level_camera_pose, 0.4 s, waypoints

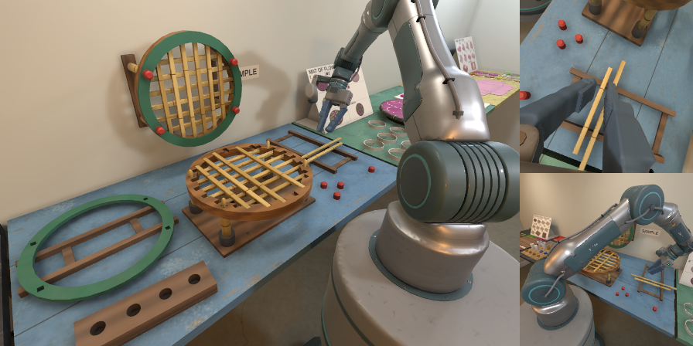R 226 385 901, -32 86 -40, -77 0 64, 18. Base. Camera 516, 0 54 84, 100 0 0
R556596475468586460423500564018 B500500500

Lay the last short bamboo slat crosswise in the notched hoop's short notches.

R563606484463586465432501573018
